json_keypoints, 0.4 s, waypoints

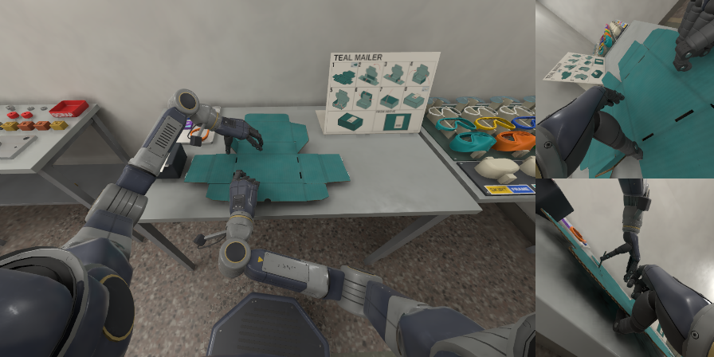R 453 113 36, 75 -12 -65, 65 24 72, 28, tips 16 17 106, 16 76 107, 6 44 75, -10 40 66, -21 39 60. L 601 152 61, 20 -12 -97, -16 98 -16, 96, tips 15 12 123, 21 -106 124, 4 -106 125, -12 -107 122, -28 -103 103. Base. Head 7 51. Camera 109 10 518, 63 7 -78, 11 -99 0
{"right": {"points": [363.0, 127.9, 113.2, 437.7, 107.1, 18.6, 469.0, 118.8, 52.9], "thumb": [16.2, 17.1, 106.5], "index": [16.3, 76.4, 107.3], "middle": [6.1, 43.6, 74.8], "ring": [-9.7, 40.0, 65.9], "little": [-21.1, 39.1, 59.9]}, "left": {"points": [577.2, 166.8, 177.5, 592.1, 208.5, 51.9, 610.2, 95.4, 69.9], "thumb": [14.7, 11.8, 123.1], "index": [21.1, -105.8, 124.2], "middle": [3.7, -105.9, 125.4], "ring": [-12.4, -107.0, 121.7], "little": [-27.8, -102.9, 103.1]}, "base": [0.0, 0.0, 0.000], "head": [0.115, 0.886]}

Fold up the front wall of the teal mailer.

{"right": {"points": [363.1, 127.9, 113.3, 437.9, 107.2, 18.8, 469.1, 118.8, 52.9], "thumb": [16.0, 16.8, 106.6], "index": [16.3, 76.3, 107.3], "middle": [6.1, 43.4, 75.1], "ring": [-9.8, 40.1, 65.6], "little": [-20.6, 39.4, 59.7]}, "left": {"points": [591.6, 128.5, 162.8, 586.7, 177.3, 38.8, 616.7, 65.6, 48.0], "thumb": [14.7, 11.9, 123.2], "index": [21.0, -106.0, 124.1], "middle": [3.8, -106.3, 125.8], "ring": [-12.4, -106.2, 121.5], "little": [-28.2, -103.9, 102.3]}, "base": [-0.1, -0.2, 0.000]}
